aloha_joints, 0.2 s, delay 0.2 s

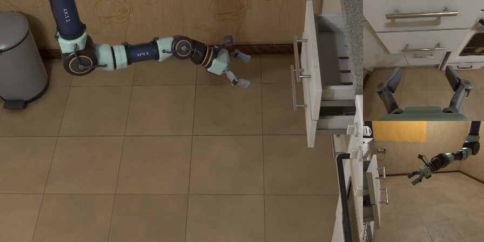R joints -18 -9 93 -35 -28 41, 466 87 107, 87 0 -49, 0 -100 0, 96. Torso joints 185. Base. Camera 472 -1231 1472, -12 63 -77, 99 7 -9
[-0.321, -0.160, 1.615, -0.618, -0.497, 0.717, 1.00, 0.185, 0.000, 0.000, 0.000]

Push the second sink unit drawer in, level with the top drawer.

done
